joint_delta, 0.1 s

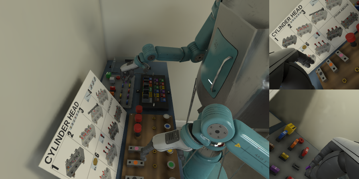R joints 10 16 -20 103 -3 -66 31, 484 -209 72, 10 -1 -100, 99 -10 10, 0, tips 15 40 124, 16 55 125, 6 45 63. L joints -21 28 1 144 15 -82 22, 306 274 147, -2 0 -100, -100 0 2, 96, tips 15 12 123, 21 -106 124, 4 -106 125. Torso joints 417. Base. Camera 374 547 647, 6 -76 -64, -100 -8 0

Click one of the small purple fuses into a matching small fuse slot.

R412549532596521497502501t501508498i501493497m500500500 L500500500500500500500500
